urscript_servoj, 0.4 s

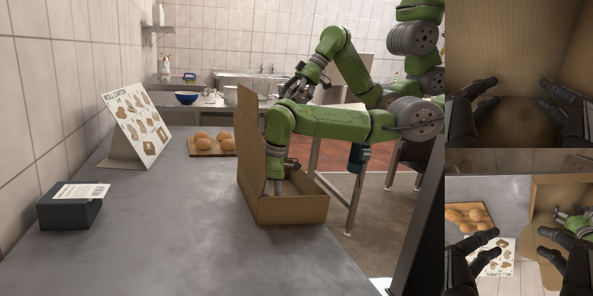R joints 0 -38 85 92 128 137 38, 485 -198 246, 52 0 -85, -1 100 0, 59, tips 18 -38 139, 18 38 138, -18 38 138, -18 -38 138. L joints -17 20 43 29 29 -102 -39, 626 47 2, 14 1 -99, -5 100 0, 68, tips 18 42 144, 18 -43 144, -18 -41 143, -18 41 143. Torso joints 711. Base. Camera 846 730 404, -14 -93 -33, -99 13 5
servoj([0.0000, -0.6614, 1.4813, 1.6019, 2.2427, 2.3878, 0.6622]) # right
rq_move(135) # right
set_thumb([0.018, -0.038, 0.139]) # right
set_index([0.018, 0.038, 0.138]) # right
set_middle([-0.018, 0.038, 0.138]) # right
set_ring([-0.018, -0.038, 0.138]) # right
servoj([-0.2912, 0.3526, 0.7543, 0.5016, 0.5012, -1.7736, -0.6779]) # left
rq_move(117) # left
set_thumb([0.018, 0.042, 0.144]) # left
set_index([0.018, -0.043, 0.144]) # left
set_middle([-0.018, -0.041, 0.143]) # left
set_ring([-0.018, 0.041, 0.143]) # left
set_torso([0.711])
set_base([0.000, 0.000, 0.0000])

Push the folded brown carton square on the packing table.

servoj([0.0010, -0.6656, 1.4761, 1.6138, 2.2465, 2.3833, 0.6651]) # right
set_middle([-0.018, 0.038, 0.139]) # right
servoj([-0.2955, 0.2145, 1.0390, 0.5544, 0.6315, -2.0304, -0.5541]) # left
rq_move(121) # left
set_thumb([0.019, 0.041, 0.143]) # left
set_index([0.018, -0.042, 0.142]) # left
set_base([0.000, 0.000, 0.0001])
